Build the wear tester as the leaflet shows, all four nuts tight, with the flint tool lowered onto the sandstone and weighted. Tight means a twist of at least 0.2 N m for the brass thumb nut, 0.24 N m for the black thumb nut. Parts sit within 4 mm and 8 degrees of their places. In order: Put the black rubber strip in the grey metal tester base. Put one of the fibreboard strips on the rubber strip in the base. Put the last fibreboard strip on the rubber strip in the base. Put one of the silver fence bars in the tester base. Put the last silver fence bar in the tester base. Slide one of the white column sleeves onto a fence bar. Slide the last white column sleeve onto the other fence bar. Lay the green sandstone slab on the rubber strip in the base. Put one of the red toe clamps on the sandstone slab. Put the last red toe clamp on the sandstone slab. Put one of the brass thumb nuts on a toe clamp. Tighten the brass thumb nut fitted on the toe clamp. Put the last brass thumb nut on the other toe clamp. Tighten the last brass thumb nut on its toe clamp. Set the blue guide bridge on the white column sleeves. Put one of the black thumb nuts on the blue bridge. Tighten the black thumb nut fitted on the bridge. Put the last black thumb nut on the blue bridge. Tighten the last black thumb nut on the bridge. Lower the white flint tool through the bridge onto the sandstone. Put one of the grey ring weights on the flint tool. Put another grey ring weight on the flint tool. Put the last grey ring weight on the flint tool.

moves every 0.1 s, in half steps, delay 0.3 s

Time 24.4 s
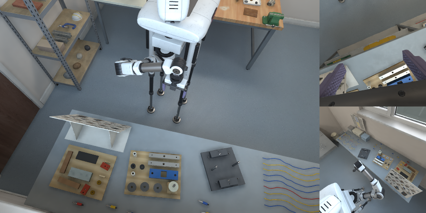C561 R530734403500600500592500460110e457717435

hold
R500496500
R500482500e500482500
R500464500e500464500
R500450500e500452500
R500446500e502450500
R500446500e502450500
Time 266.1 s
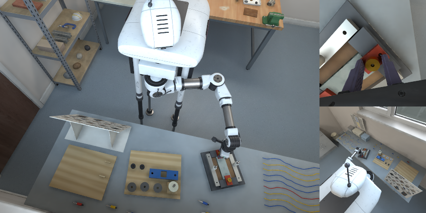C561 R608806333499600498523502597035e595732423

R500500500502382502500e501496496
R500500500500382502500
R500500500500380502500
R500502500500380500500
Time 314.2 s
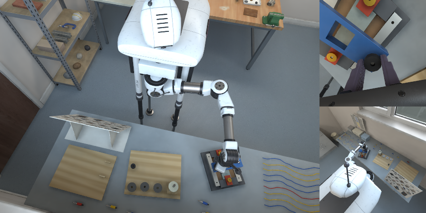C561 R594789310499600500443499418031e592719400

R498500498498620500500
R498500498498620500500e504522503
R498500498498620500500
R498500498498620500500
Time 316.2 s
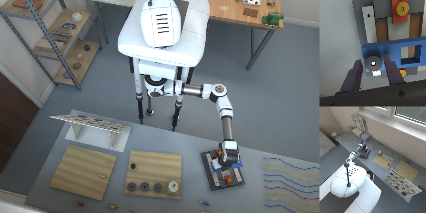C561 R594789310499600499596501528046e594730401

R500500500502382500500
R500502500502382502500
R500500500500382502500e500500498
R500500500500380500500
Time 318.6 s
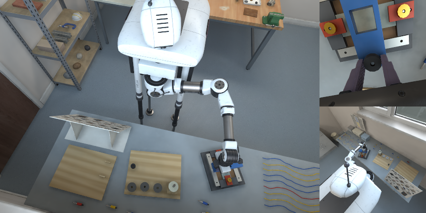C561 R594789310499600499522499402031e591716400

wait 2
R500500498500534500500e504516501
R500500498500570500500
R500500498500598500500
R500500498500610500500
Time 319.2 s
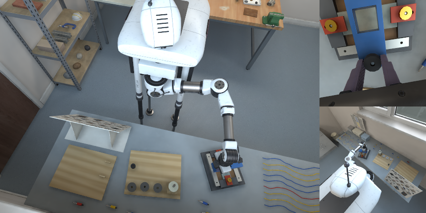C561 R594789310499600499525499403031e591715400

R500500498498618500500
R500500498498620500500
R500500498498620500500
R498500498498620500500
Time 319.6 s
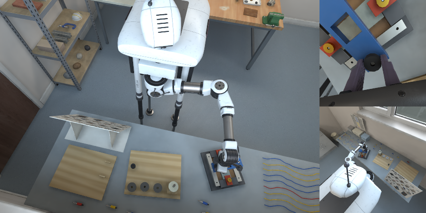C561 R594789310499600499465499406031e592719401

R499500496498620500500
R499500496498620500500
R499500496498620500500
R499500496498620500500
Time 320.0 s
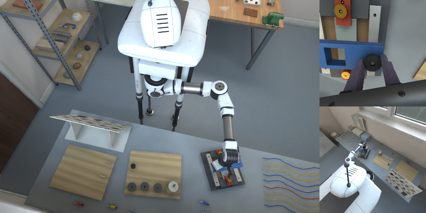C561 R594789310499600500407499464031e593722401

R499500496498620500500
R496500497498620502500
R496500497498620502500
R496500497498618502500
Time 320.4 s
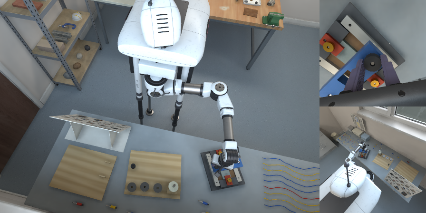C561 R594789310499600500411499546031e593725401

R496500497498602502500
R496500497498584500500
R500500498498560500500
R500500498498540500500
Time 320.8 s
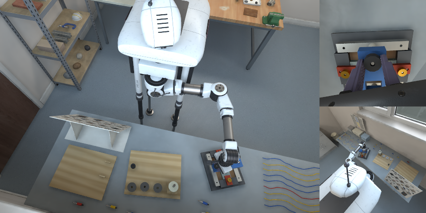C561 R595789310499600500474500597031e593727401

R500500498500522500500
hold
hold
R500500498498504500514
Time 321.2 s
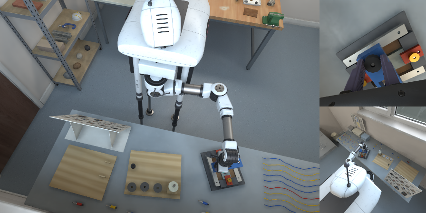C561 R594789310499600499517501599030e593728402

hold
hold
hold
hold
R500502500500502500500
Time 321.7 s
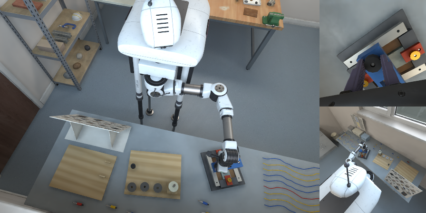C561 R594789310499600499520501598030e593728402

R498498500
R494478501500498500500
R481460503500494500500
R446464505500482500500
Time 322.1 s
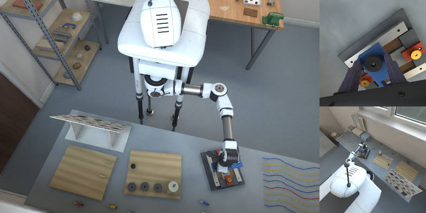C561 R594789310499600499522502598044e593728402

R408484505500470500504
R377506506502462500500e498496489
R365518506502458500500
R361524507500456500500
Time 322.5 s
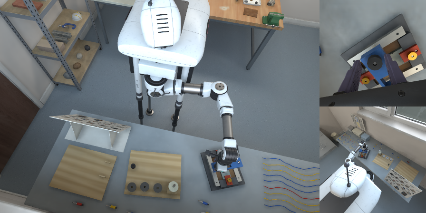C561 R589783310499600499516502599044e593725402

R361526507500454500500
R361526507500454502500
R361526505500454502500
R361524507500454500500
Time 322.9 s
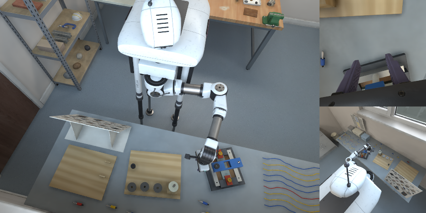C561 R563786312500600499487501599048e592723398

R361524507500456500500
R361524507500456502500
R361526507500454502500
R361526505500454500500
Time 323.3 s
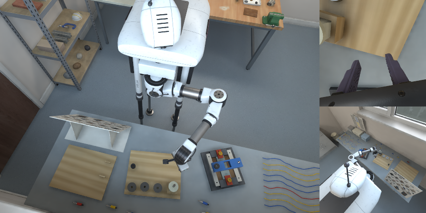C561 R534791313500600499456501590048e589722386

R361524505500454500500
R363524507500454502500
R365524506500456502500e418520409
R381528506500462500500e416526419
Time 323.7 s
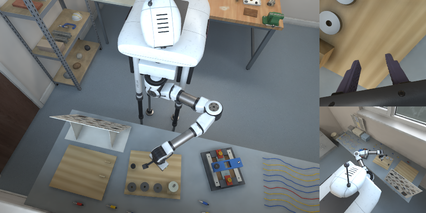C561 R505796315500600499430501571048e579722366

R402534506500468500500
R437534504500478502500
R467530501500488502500
R490518500
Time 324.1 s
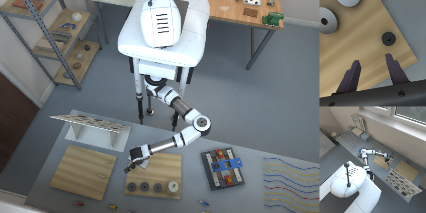C561 R477802317500600500412500547048e561726346

hold
hold
R500500500
R500504500
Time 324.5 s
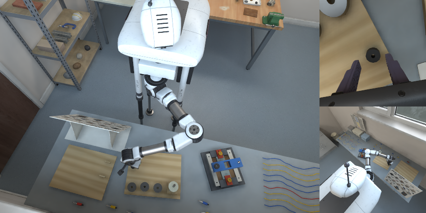C561 R468808317500600500407500537048e554730341

R498520500500498500500
R498536500500496500500
R500540500500496500500
R500534500
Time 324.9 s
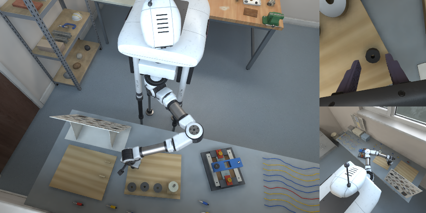C561 R468808317500600500407500537048e554730341

R500518500
R500506500
hold
R500500500500500500460
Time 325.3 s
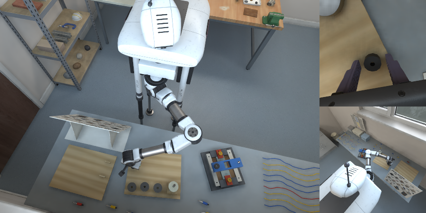C561 R468816317500600500406500535048e553734340

R500500500500500500460
R500500500500500500460
hold
R500500500500500500460
R500500500500500500469
hold
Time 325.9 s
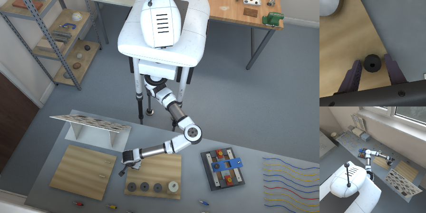C561 R468816317500600500406500535037e553734340

hold
R500494500
R500480500
R500472500
R500474500
R500482500
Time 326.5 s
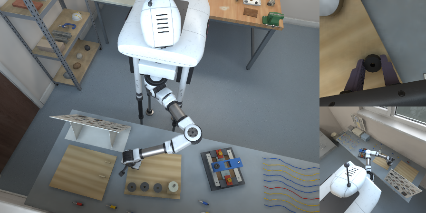C561 R468816317500600500406500535030e553734340

hold
hold
hold
R516482499500490500500
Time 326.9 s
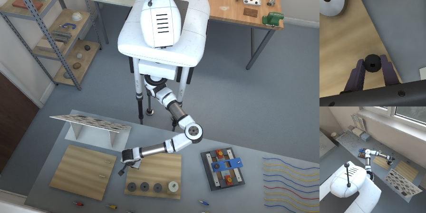C561 R468811317500600500406500535030e554731340

R541464499500476500500
R577456501500454500500
R607458502500434500500
R626462501502424500500
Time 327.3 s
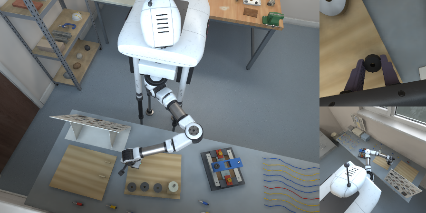C561 R469810317500600500405500533030e555730341

R632466500502420500500
R632468500500420500500e573478599
R632470500500420498500e564480600
R632470500500420498500
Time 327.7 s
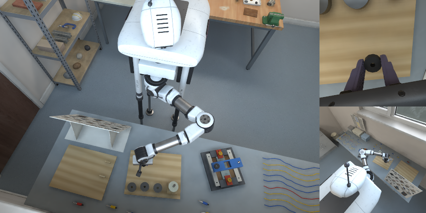C561 R489801317499600500400499491030e570724355

R634470500500418500500
R634470500500418500500
R634470500502420500500
R632468500502420498500
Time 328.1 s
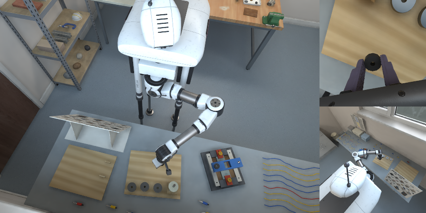C561 R517794317499600500422499438030e584719376

R632468500500420498500
R632470500500420498500e508486558
R634470500500420498500
R632470500500420500500
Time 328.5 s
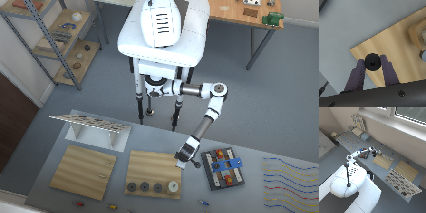C561 R544788317499600500470500405030e590714394

R632470500500420498500
R632470502500418498500
R634468500500418498500
R634468500500420500500
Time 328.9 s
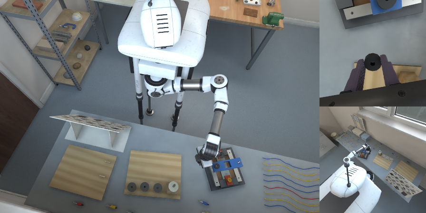C561 R572781316499600500527500404030e591711405

R632472500500420498500
R630482499500422498500
R624496500500424498500
R599524500500440498500
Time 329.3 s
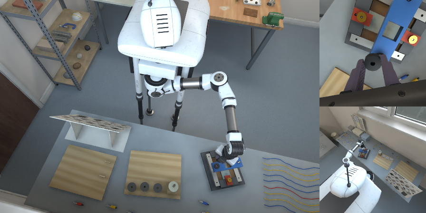C561 R600775316498600500576501435030e590709406

R569548499500458498500
R535554498500480498500
R512542498500494498500
R500522498
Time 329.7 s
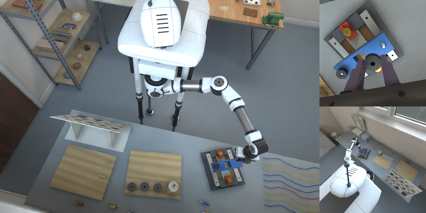C561 R624774317498600500598502482030e590711400

R498508500
hold
hold
hold
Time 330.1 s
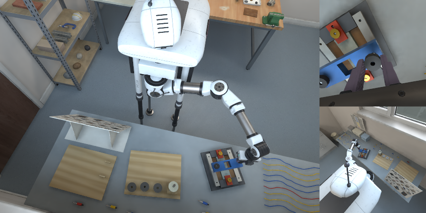C561 R629783316499600500600501492030e591716398

R502502498498500502500
R503502496496500501500
R503504496496500501500
R500506498
R500508500
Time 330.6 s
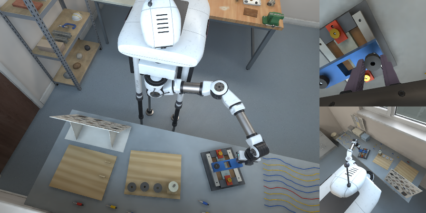C561 R629783316499600500600501491030e591716398

R500510500
R500510500
R500512500
R500500500
